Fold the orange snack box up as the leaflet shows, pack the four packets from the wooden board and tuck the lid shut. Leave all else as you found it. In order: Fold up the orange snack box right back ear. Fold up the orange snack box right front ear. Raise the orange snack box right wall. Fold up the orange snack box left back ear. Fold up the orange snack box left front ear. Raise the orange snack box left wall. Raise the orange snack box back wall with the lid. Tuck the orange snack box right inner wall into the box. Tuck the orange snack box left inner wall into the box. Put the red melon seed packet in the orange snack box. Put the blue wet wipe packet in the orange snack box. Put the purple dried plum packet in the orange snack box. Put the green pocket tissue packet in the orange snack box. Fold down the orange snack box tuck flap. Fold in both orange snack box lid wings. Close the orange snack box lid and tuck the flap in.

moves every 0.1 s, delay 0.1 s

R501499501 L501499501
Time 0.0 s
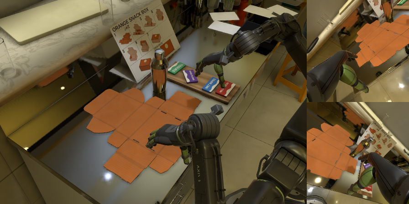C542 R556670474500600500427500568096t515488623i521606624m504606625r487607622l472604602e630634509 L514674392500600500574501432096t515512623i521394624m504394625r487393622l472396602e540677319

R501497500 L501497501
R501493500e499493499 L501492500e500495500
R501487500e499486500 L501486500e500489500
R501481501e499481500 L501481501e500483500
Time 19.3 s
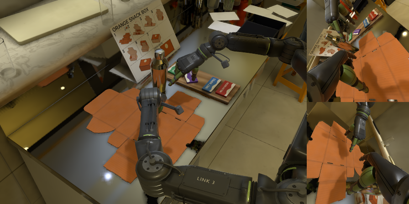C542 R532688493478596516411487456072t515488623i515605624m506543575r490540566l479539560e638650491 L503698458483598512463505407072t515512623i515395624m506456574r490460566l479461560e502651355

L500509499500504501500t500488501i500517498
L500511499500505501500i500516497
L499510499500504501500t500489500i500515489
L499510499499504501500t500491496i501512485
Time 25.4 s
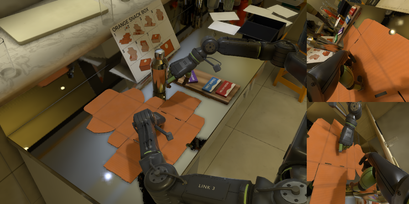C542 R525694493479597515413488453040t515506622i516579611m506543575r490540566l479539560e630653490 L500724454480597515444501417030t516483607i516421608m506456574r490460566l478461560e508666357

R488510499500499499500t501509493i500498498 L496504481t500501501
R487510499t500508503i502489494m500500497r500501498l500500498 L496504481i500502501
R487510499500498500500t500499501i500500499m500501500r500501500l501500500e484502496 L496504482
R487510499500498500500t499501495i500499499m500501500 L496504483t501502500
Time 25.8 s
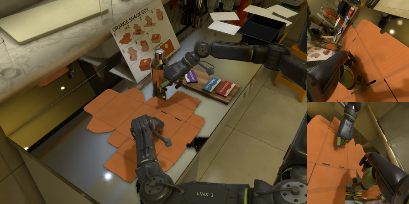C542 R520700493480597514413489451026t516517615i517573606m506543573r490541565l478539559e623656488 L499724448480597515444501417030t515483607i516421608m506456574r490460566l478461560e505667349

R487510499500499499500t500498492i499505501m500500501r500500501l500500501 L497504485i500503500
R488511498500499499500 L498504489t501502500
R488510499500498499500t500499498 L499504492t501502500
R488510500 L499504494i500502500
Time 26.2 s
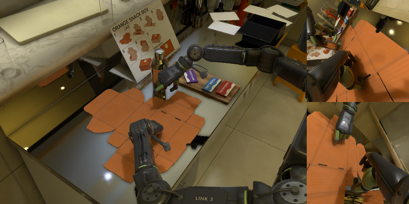C542 R514705493481597513415490449029t516516607i516577607m506544574r490541566l478539560e617657486 L498724444480597515444501417029t515484607i516422608m506456574r490460566l478461560e503667345

R487510499501499500500i500501500
R487510499501498500500
R487510499500498499500 Lt502502500i500501500
R488510498
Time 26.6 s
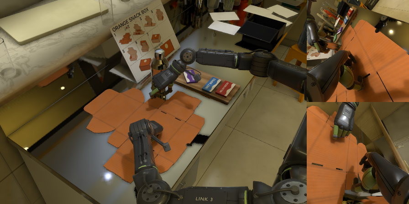C542 R508710493482597513416491446030t516516607i516578607m506544574r490541566l478539560e609659483 L498724443480597515444501417029t516484607i516423607m506456574r490460566l478461560e503667344

R488510498500499499500
R488511499500498499500 Li500500501
R489511499
R492511498
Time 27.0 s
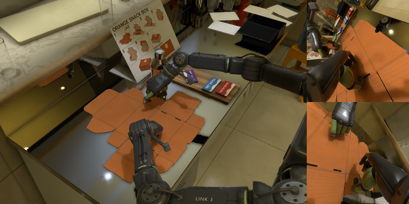C542 R502716493483598511417492444030t516516607i516578607m506544574r490541566l478539560e598661476 L498724443480597515443501418029t516484607i516423607m506456574r490460566l478461560e503667344

R496510498
R498510499 Li500499500
R500510499 Lt501503500
hold
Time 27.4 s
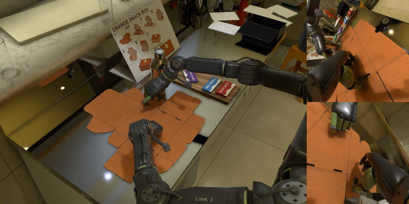C542 R501721493483598512417492444030t516516607i516578607m506544574r490541566l478539560e595663474 L498724443480597515443501418029t516484607i516423607m506456574r490460566l478461560e503667344

R501500499
hold
hold
L500498498
L500492499
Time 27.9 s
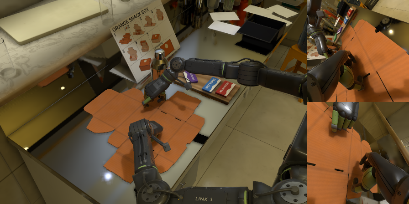C542 R501722493483598512417492444030t516516607i516578607m506544574r490541566l478539560e595663474 L498724443480597514444501417030t516484607i516422607m506456574r490460566l478461560e503667344

L502487503t500501500
L504485508t499499500
L506486513e501491515
L506487516t499498500
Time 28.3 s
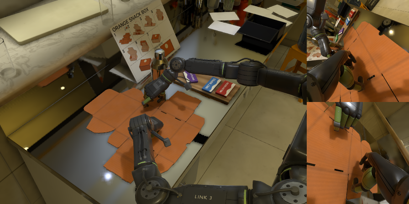C542 R501722493483598512417492444030t516516607i516578607m506544574r490541566l478539560e595663474 L498720445480597514444501417031t516485607i516422608m506456574r490460566l478461560e503665346

L507487517
L507488516
L504492509
hold
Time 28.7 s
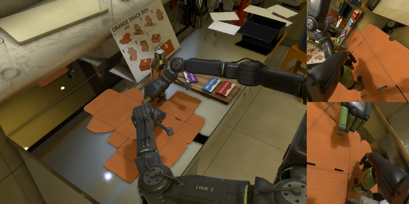C542 R501722493483598512417492444030t516516607i516578607m506544574r490541566l478539560e595663474 L501715453480597514444501417030t516484607i516422608m506456574r490460566l478461560e504662353

L500499499
hold
hold
Lt501502503i500497505m500500504
Lt502509512i501488514m499495522
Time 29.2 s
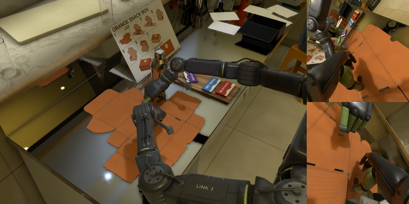C542 R501722493483598512417492444030t516516607i516578607m506544574r490541566l478539560e595663474 L501715453480597514444501417030t516484607i516422608m506456574r490460566l478461560e504661354

Lt501518516i503479516m499473543
Lt496523512i505478511m500448545
Lt499518505i505489504m501445528
Lt499511499i505498501
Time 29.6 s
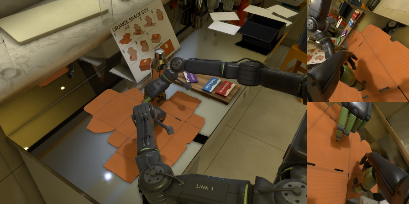C542 R501722493483598512417492444030t516516607i516578607m506544574r490541566l478539560e595663474 L501715453480597514444501417070t516501624i519400624m505433618r490460566l478461560e504661354

Li503498500m501483500
hold
Lm500497499
Lt500490502i500507501m500505499
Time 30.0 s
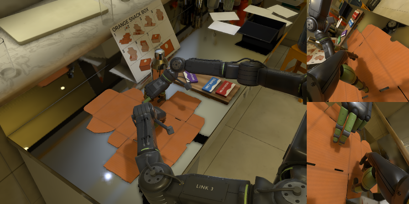C542 R501722493483598512417492444030t516516607i516578607m506544574r490541566l478539560e595663474 L501715453480597514444501417096t515512623i523395625m506395626r490460566l478461560e504661354

L501499500t500484502i500512501m500511500
L501500502i500513500m500512500
L502500502i501511500m500512500
L502500502i500511500m500511500
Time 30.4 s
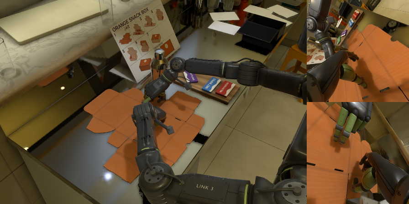C542 R501722493483598512417492444030t516516607i516578607m506544574r490541566l478539560e595663474 L501715454480597514444501417079t515499626i523406625m506404626r490460566l478461560e505661354

L502500503t499498498i500512500m500512500
L502500503t500492499i500510500m500511500
L502500502t500490500i500505500m500505500
L501500502t500500499i500501500
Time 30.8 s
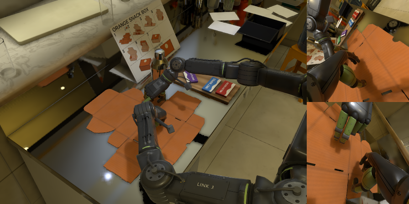C542 R501722493483598512417492444030t516516607i516578607m506544574r490541566l478539560e595663474 L502716455480597514444501417059t515493625i523420625m506418626r490460566l478461560e506662356

L501500502t500492500i500505500m500506499r500500499l500500499
L501500502t500497500i500501500m500502500r500499500l501500500
L502500502t500499500
L502500502t500499500i500498500r500500501
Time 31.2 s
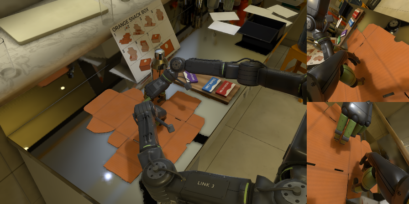C542 R501722493483598512417492444030t516516607i516578607m506544574r490541566l478539560e595663474 L502716457480597514444501417047t515485624i524425625m506424625r490460565l478461559e507662357

L501501501
L501502500
L501502499
L500502499
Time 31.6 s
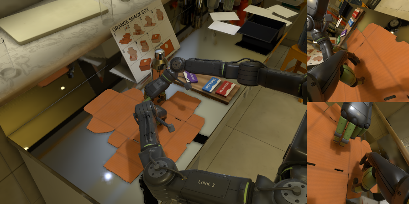C542 R501722493483598512417492444030t516516607i516578607m506544574r490541566l478539560e595663474 L502717458480597514444501417048t515485624i524423625m506422625r490460566l479461560e507663359

L500503499
L501502499
hold
hold
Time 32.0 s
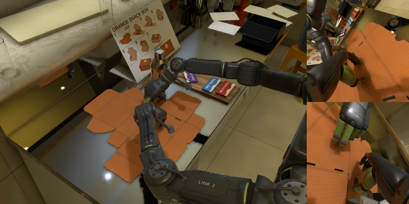C542 R501722493483598512417492444030t516516607i516578607m506544574r490541566l478539560e595663474 L502719458480597514444501417047t515485624i524423625m506422625r490460566l479461560e508663359

hold
hold
L501499498
L502498497
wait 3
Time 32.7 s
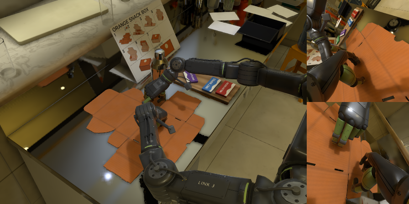C542 R501722493483598512417492444030t516516607i516578607m506544574r490541566l478539560e595663474 L502719457480597514444501417047t515485624i524423625m506422625r490460566l479461560e507663358

L500500499
L500502499
L501503499
L501503499
L501504498
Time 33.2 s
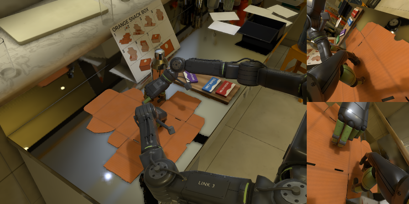C542 R501722493483598512417492444030t516516607i516578607m506544574r490541566l478539560e595663474 L502720458480597514444501417047t515485624i523423625m506422625r490460566l479461560e508664359

L500505498
R500499499 L500505498i501498500
hold
hold
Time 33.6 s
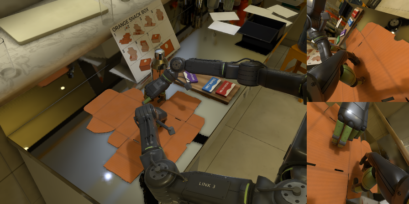C542 R501722493483598512417492444030t516516607i516578607m506544574r490541566l478539560e595663473 L502720458481597515444502417047t515485624i523424625m506422625r490460566l479461560e508664358

Li501497501
hold
L500504497
L500505495
L499505492i501497501
L499505489
